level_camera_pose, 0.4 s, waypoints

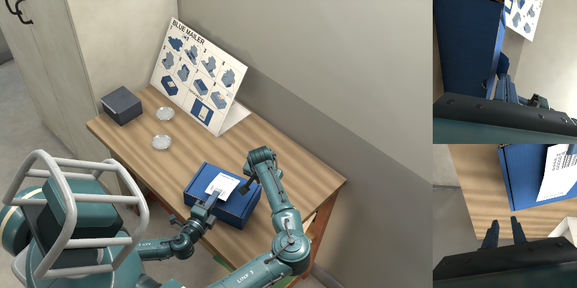R 152 1190 846, 15 95 29, -88 -1 48, 26. L -3 1236 828, 47 3 88, 1 -100 3, 0. Base. Camera 1340, 0 76 65, 100 0 0
R538798462515595529412499548026 L499809457547503588501400503000 B500500500

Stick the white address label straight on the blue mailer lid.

R522799473515594530412499548026 L499812457546513588506401512000
